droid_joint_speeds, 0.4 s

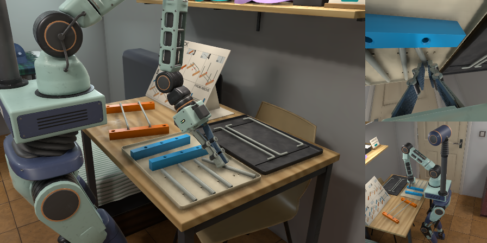R joints 7 52 -1 134 -124 44 8, 391 -222 28, 22 -63 -74, 94 33 0, 11. Torso joints 398. Base. Camera -189 -873 498, 52 77 -37, 83 -56 0

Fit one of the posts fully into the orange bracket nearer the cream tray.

[-0.03, -0.18, -0.02, 0.07, 0.09, -0.07, -0.12, 1.00, 0.000, 0.000, 0.000, 0.000]
